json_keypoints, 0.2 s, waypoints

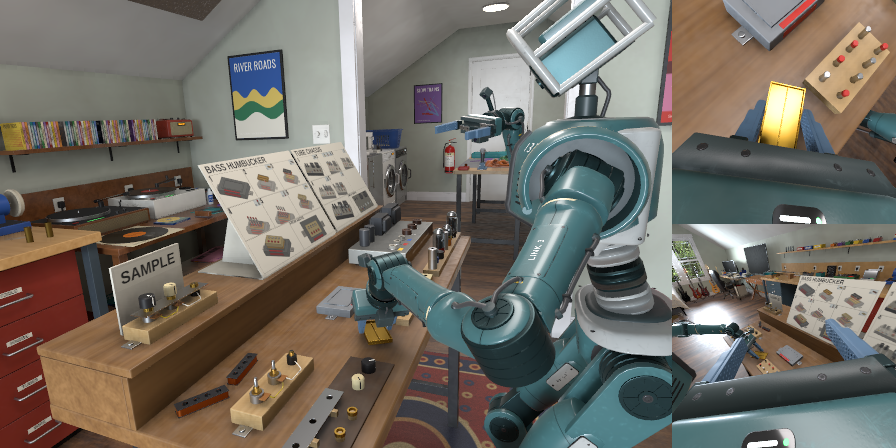R 314 -231 414, 64 75 -13, 76 -63 13, 110. L 414 170 24, 32 -51 -80, -85 -53 0, 50. Base. Camera 127 990 458, 40 -89 -23, -92 -40 -5
{"right": {"points": [236.7, -321.1, 429.5, 264.4, -189.7, 405.4, 363.8, -271.8, 422.1]}, "left": {"points": [375.6, 230.4, 120.0, 384.1, 151.0, 23.8, 443.5, 188.4, 23.8]}, "base": [0.0, 0.0, 0.000]}

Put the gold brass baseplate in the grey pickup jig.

{"right": {"points": [236.7, -321.2, 429.5, 264.3, -189.8, 405.4, 363.7, -271.9, 422.2]}, "left": {"points": [391.5, 219.5, 141.8, 400.3, 141.4, 46.2, 453.0, 171.1, 45.9]}, "base": [-0.1, -0.1, 0.000]}
